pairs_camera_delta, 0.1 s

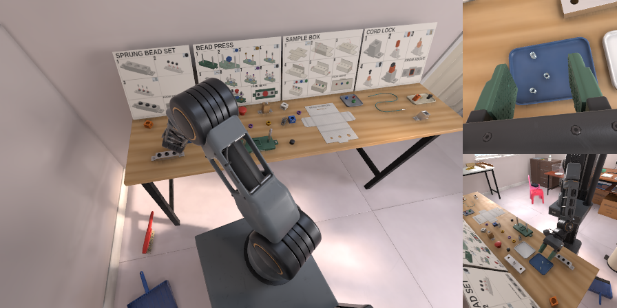R -216 -104 845, -14 -32 94, 98 -15 9, 56. Camera 703, 0 -58 -81

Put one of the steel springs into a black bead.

position x=+4 y=-9 z=+3 rotation rx=+0.1 ry=-0.1 rz=+0.0
